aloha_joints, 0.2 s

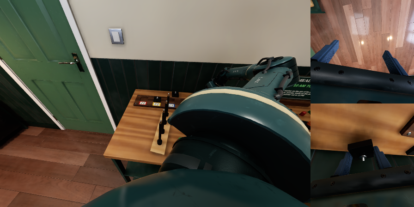R joints 69 109 -107 55 -43 43 141, 169 -828 55, 37 -24 -90, 55 84 1, 53. L joints -32 80 57 122 95 -115 32, 292 438 221, 0 0 -100, -12 99 0, 110. Torso joints 363. Base. Head -53 40. Camera 81 -69 501, 46 -61 -64, -80 -60 0
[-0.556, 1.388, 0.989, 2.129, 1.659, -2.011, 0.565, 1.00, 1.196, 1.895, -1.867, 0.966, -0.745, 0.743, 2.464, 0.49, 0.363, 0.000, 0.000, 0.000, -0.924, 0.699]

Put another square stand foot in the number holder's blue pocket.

[-0.557, 1.386, 0.988, 2.129, 1.657, -2.010, 0.563, 1.00, 1.240, 2.009, -1.772, 1.095, -0.848, 0.847, 2.353, 0.36, 0.364, 0.000, 0.000, 0.000, -0.924, 0.699]
